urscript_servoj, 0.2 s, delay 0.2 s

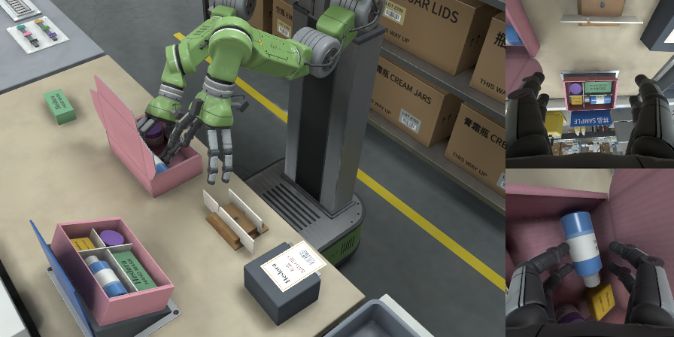R joints -26 -29 64 59 15 -60 50, 554 26 54, 62 28 -73, 79 -23 57, 57, tips 18 -37 146, 18 36 146, -18 37 146, -18 -36 147. L joints 9 -19 79 66 44 -124 -56, 561 270 223, 42 6 -90, 0 100 7, 126, tips 18 74 147, 18 -74 147, -18 -74 147, -18 74 147. Torso joints 732. Base. Camera 961 962 977, -44 -56 -70, -78 62 0
servoj([-0.4510, -0.5038, 1.1129, 1.0326, 0.2563, -1.0446, 0.8772]) # right
rq_move(141) # right
set_thumb([0.018, -0.037, 0.146]) # right
set_index([0.018, 0.036, 0.146]) # right
set_middle([-0.018, 0.037, 0.146]) # right
set_ring([-0.018, -0.036, 0.147]) # right
servoj([0.1499, -0.3376, 1.3720, 1.1533, 0.7600, -2.1710, -0.9790]) # left
rq_move(0) # left
set_thumb([0.018, 0.074, 0.147]) # left
set_index([0.018, -0.074, 0.147]) # left
set_middle([-0.018, -0.074, 0.147]) # left
set_ring([-0.018, 0.074, 0.147]) # left
set_torso([0.732])
set_base([0.000, 0.000, 0.0000])

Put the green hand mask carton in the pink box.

servoj([-0.5260, -0.4965, 1.0494, 1.0575, -0.0368, -0.9147, 1.0220]) # right
rq_move(139) # right
set_index([0.018, 0.037, 0.147]) # right
servoj([0.1497, -0.3367, 1.3713, 1.1528, 0.7594, -2.1703, -0.9792]) # left
set_base([0.000, 0.000, -0.0002])
